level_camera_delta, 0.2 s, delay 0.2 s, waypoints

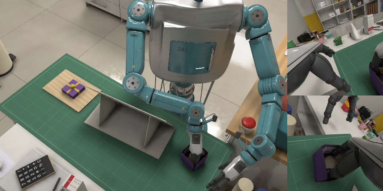R 218 1112 546, 0 100 1, -8 1 -100, 31, tips 15 15 125, 15 78 126, 6 44 74. L 279 1056 422, -49 87 4, 54 27 79, 96, tips 15 12 123, 21 -106 124, 4 -106 125. Base. Camera 1916, 0 78 62, 100 1 0

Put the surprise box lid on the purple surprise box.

R496417497501500500501t500500500i500500500m500500500 L500500500500501500500t499499500m500500500 B499500500
